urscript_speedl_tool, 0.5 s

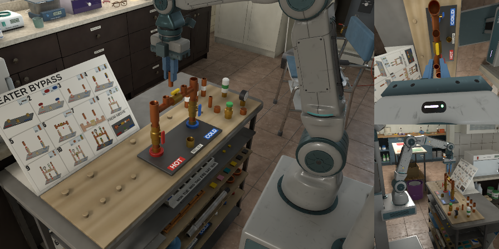R -43 423 858, 0 100 0, 81 0 -59, 15. Base. Camera 696, 1 58 82, 100 -2 0

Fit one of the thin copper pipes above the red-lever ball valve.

speedl(in_tool([-0.047, 0.007, 0.023, 0.00, -0.01, 0.00]), a=5)
rq_move(255)
set_base([0.000, 0.000, 0.000])
